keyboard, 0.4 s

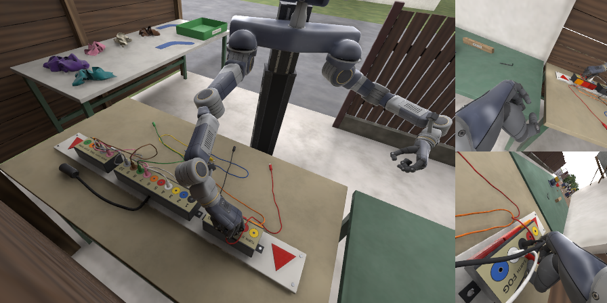R 33 634 292, -6 96 -27, 97 0 -23, 0, tips 18 37 105, 18 61 107, 7 43 67, -9 40 60, -21 40 54. L 674 562 549, -82 57 1, 1 0 100, 11, tips 17 -28 106, 17 -66 108, 7 -44 74, -10 -40 66, -21 -39 60. Base. Camera 1482, 4 70 72, 100 -6 0

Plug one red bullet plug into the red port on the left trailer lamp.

R> r7 thumb 0 1 0 index 0 -1 0 middle 0 1 -3 ring 0 1 -2 little 0 1 -1
